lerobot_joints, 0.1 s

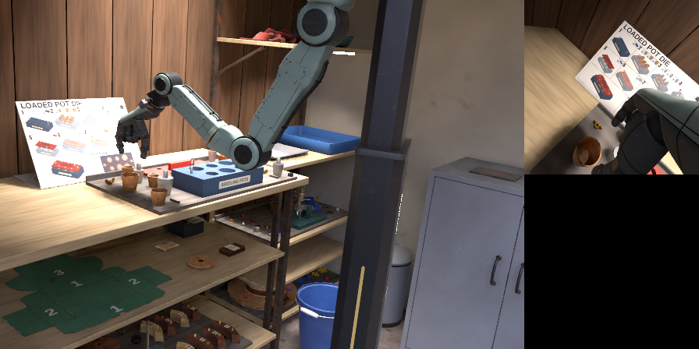R joints 7 20 105 -2 -88 3, 678 -65 142, 0 0 -100, 98 -19 -1, 50, tips 20 9 149, 20 103 150, 8 52 90, -14 48 80. Torso joints 703. Base. Camera -223 1355 528, 29 -92 -25, -94 -32 8
{"j1.pos": 7.4, "j2.pos": 20.2, "j3.pos": 104.5, "j4.pos": -1.9, "j5.pos": -88.1, "j6.pos": 2.8, "grip.pos": 43, "thumb_x.pos": 19.9, "thumb_y.pos": 8.8, "thumb_z.pos": 148.7, "index_x.pos": 19.6, "index_y.pos": 103.0, "index_z.pos": 150.0, "middle_x.pos": 7.9, "middle_y.pos": 52.2, "middle_z.pos": 89.9, "ring_x.pos": -13.6, "ring_y.pos": 48.3, "ring_z.pos": 80.1, "t1.pos": 703.2, "forward.pos": 0.0, "left.pos": 0.0, "turn_left.pos": 0.0}

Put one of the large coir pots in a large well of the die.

{"j1.pos": 7.1, "j2.pos": 18.9, "j3.pos": 103.3, "j4.pos": -2.2, "j5.pos": -85.2, "j6.pos": 3.1, "grip.pos": 43, "thumb_x.pos": 19.9, "thumb_y.pos": 8.7, "thumb_z.pos": 148.6, "index_x.pos": 18.9, "index_y.pos": 103.1, "index_z.pos": 149.9, "middle_x.pos": 7.2, "middle_y.pos": 52.2, "middle_z.pos": 89.5, "ring_x.pos": -13.6, "ring_y.pos": 48.3, "ring_z.pos": 80.3, "t1.pos": 703.3, "forward.pos": 0.0, "left.pos": 0.0, "turn_left.pos": 0.0}
